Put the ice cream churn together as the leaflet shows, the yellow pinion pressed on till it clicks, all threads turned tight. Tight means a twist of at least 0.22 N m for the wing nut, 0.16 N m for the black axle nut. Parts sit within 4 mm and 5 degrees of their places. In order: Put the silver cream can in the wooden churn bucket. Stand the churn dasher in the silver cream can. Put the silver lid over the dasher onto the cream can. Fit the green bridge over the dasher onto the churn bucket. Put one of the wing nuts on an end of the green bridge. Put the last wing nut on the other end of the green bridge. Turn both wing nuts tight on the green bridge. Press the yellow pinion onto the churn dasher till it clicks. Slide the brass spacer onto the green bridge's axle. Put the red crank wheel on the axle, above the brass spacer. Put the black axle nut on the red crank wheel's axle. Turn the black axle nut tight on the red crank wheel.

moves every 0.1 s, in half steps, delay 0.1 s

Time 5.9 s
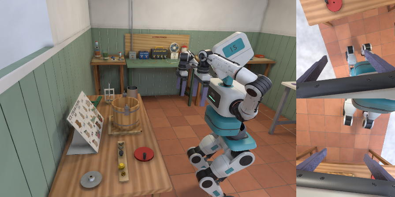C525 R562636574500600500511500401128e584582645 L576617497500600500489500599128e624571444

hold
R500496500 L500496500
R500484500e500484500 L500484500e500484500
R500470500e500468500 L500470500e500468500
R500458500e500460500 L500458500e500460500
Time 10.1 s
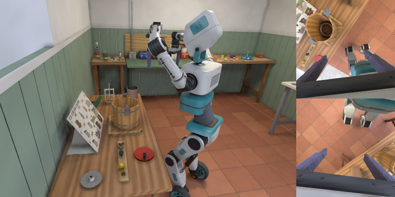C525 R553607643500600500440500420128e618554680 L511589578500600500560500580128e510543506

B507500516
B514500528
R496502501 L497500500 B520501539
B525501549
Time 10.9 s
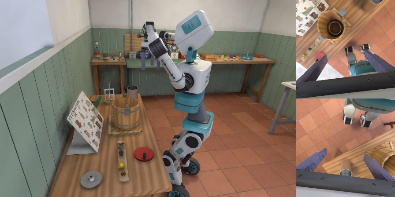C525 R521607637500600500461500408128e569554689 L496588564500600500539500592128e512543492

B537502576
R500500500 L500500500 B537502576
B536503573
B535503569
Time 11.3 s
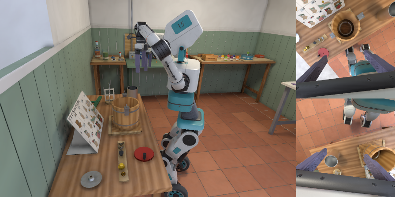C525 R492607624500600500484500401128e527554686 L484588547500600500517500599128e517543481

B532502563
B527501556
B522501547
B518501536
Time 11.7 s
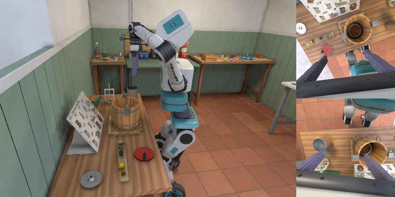C525 R472607611500600500500500400128e502554679 L478589534500600500500500600128e521543475

R501500501 B513500525
L500500503 B506500513
hold
hold
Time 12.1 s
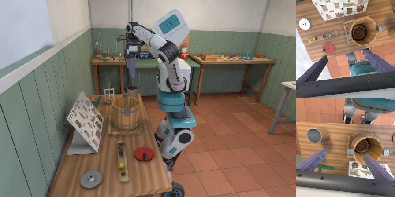C525 R464608603500600500509500400128e488554674 L477589527500600500491500600128e524543472

L500500500
hold
hold
hold
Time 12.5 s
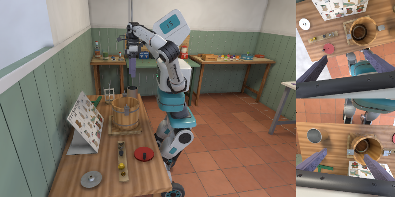C525 R465607604500600500509500400128e488554674 L477589527500600500492500600128e524543472

R500510511
R499522524
R499540544
R499556564
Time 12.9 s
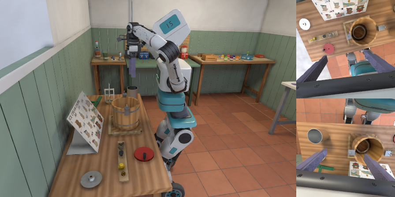C525 R465610606500600500509500400128e488555677 L477589527500600500492500600128e524543472

R499566575e524548566
R499570578e530552566
R498570576e531556562
R498570579e536558558
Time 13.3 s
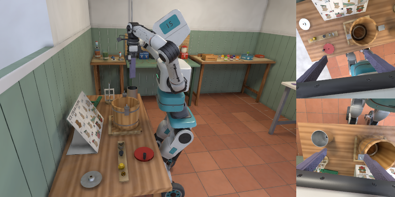C525 R464624621500600499509499400128e493566691 L477589527500600500492500600128e524543472

R498570579
R498570579
R498570579
R498570576
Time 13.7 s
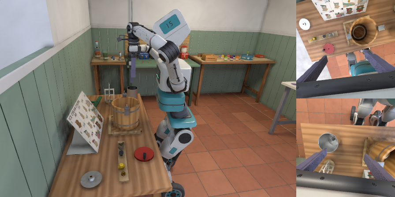C525 R463639639500600499509499400128e502580704 L477589527500600500492500600128e524543472

R498566574
R497560568
R500546551
R500528531
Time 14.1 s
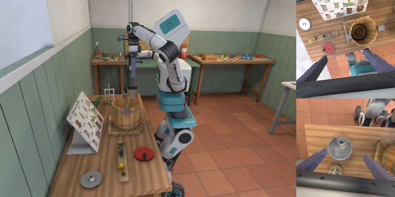C525 R463656657500600499509499400128e516595712 L477589527500600500492500600128e524543472

R500512514
R499502504
hold
hold
hold
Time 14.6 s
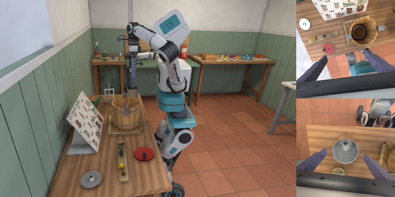C525 R463658660500600500509500400128e517596712 L477589527500600500492500600128e524543472

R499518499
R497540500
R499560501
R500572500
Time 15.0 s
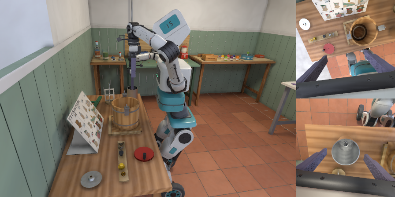C525 R462664660500600500509500400128e516596712 L477589527500600500492500600128e524543472

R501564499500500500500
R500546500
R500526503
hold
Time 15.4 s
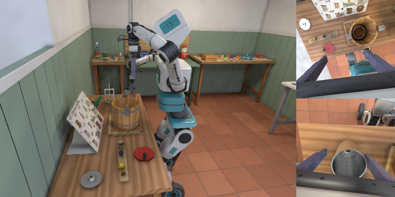C525 R462676659500600500509500400128e515598712 L477589527500600500492500600128e524543472

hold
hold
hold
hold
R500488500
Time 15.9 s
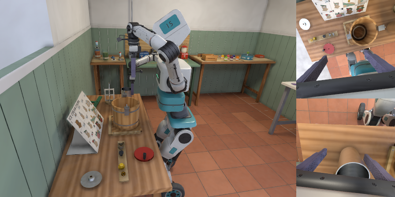C525 R463677660500600500509500400128e516599712 L477589527500600500492500600128e524543472

R499472499e500488497
R499448499
R499432499
R490436493
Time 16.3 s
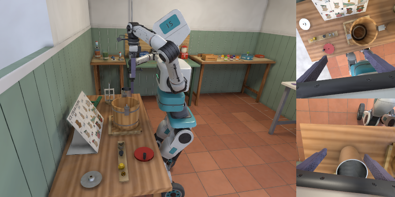C525 R462670659500600500509500400128e516597712 L477589527500600500492500600128e524543472

R476450485
R456470471
R443484464
R452492469
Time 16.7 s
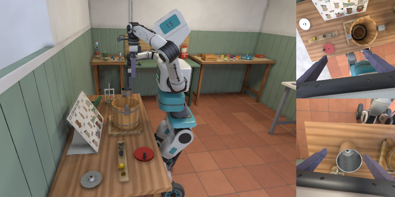C525 R455659655500600500509500400128e506590708 L477589527500600500492500600128e524543472

R469496480
R486498492
hold
hold
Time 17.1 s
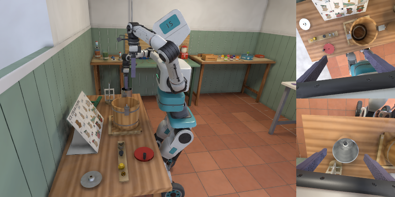C525 R450658651500600500509500400128e502588705 L477589527500600500492500600128e524543472

R500520500e499500499
R500542500e496506499
R499560501e494514500
R501572501e494516500
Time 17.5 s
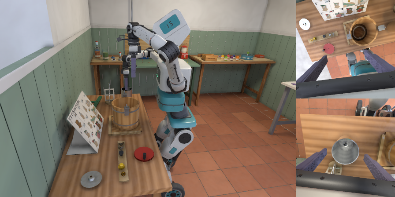C525 R450662651500600500509500400128e501588705 L477588527500600500492500600128e524543472

R501566501
R500548500
R500524500
hold
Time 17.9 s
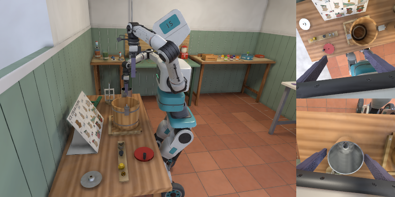C525 R450677651500600500509500400128e499592705 L477589527500600500492500600128e524543472

R500500500
hold
R500500500500500500460 L500500500500500500460
R500500500500500500460 L500500500500500500460
R500500500500500500460 L500500500500500500460
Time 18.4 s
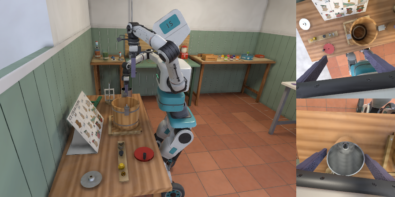C525 R450677651500600500509500400128e500592705 L477589527500600500492500600128e524543472

L500500500500500500460
R500500500500500500460 L500500500500500500460
R500500500500500500490 L500500500500500500476
R500500500500500500490
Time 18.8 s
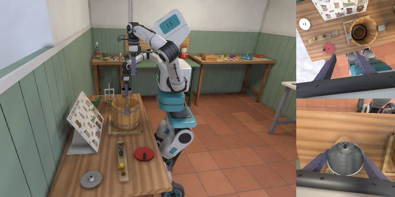C525 R450677651500600500509500400103e500592705 L477589527500600500492500600055e524543472

R500500500500500500490
R500498500 L499502499
R500484500 L496512490e491514489
R499464499 L490524476e484530473
R499436496 L480544455500500503500
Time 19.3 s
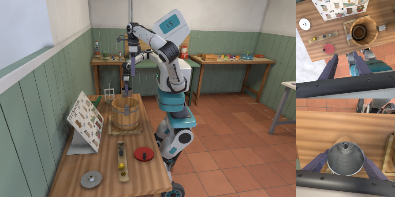C525 R450676651500600500509500400103e500592705 L476590526500600500492500600052e523544471

R500410492 L473562439
R501396484e504464496 L470572431499500504500
R503394477 L466576427500500506500
R504396470 L467576425500500506500
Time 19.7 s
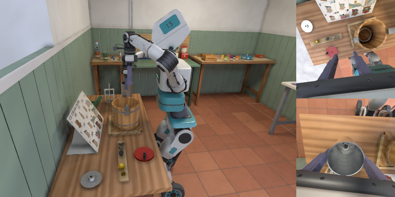C525 R450658649500600500509500400103e501587705 L471602514498600500492500600052e522554461

R503398463 L467576425499500504500e514550460
R503400455 L466576427499500504500
R505404449 L466576427499500504500
R505408443e479444459 L467576425499500507500
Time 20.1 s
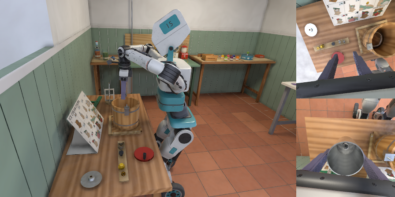C525 R451636642500600500509500400103e497578700 L463619498495600500492500600052e525566452

R505412438e479440453 L466574427
R508418429e477444446 L466574427499500504500e508552477
R508424424e477448441 L464576425497500506500e508556477
R508432418e477450435 L466576424499500507500e508554483
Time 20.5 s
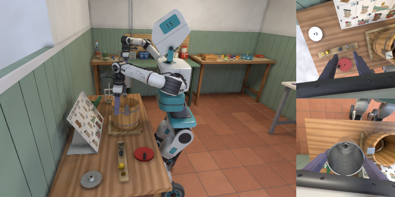C525 R452617628500600500509500400103e492565689 L456636481492600500492500600052e527577446

R508438412e477450429 L466574427e507544487
R508448407e477454424 L466576427500498506500e503532492
R509458402e480460418 L466576427499498507500e500526494
R511474398e481468417 L466574427499500507500e496530496
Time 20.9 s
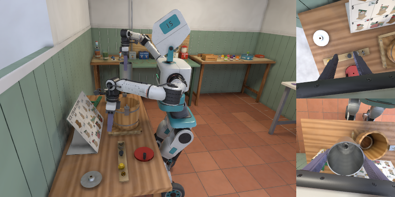C525 R454602606500600500509500400103e486552669 L447655463488599500491499600052e528588443

R511490395e483476415 L464574428499500507500
R509514397e480486418 L463576427
R508534404e480498424 L463574427500500506500
R507554414e478508434 L464574428499500507500
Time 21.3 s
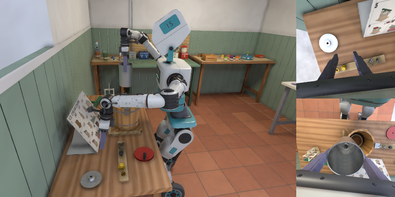C525 R457601585500600501509500400103e483549654 L441670448485599499491500600052e525592443

R505572426e476516445 L464574428499500507500
R504586442e476522456 L464570431499500507500
R504596456500500500500e474528466 L466564438
R503600469e473532473 L473548453499500504500
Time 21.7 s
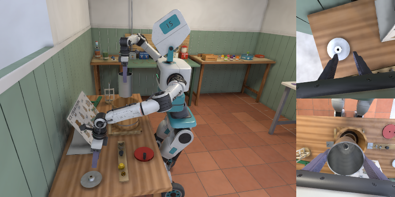C525 R458620567500600500509500400103e476554639 L433689430481598499492500600052e514600447

R503600477e474532477 L480530472
R503594489e477532483 L490512487
R501584493e480532486
R501564496e484526490
